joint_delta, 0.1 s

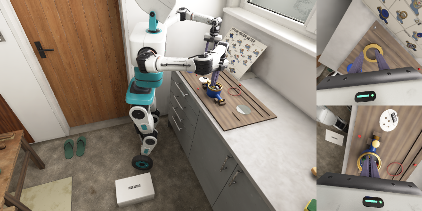R joints 103 23 -101 89 -78 85 -56, 483 -80 1003, 1 0 -100, 85 52 0, 3. L joints 106 51 -103 90 -80 90 -71, 500 304 1024, 0 0 -100, 95 -33 0, 44. Torso joints 399. Base. Camera 179 -1122 1719, -5 74 -67, 100 8 2

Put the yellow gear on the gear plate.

R499499488502500487501498 B500500500
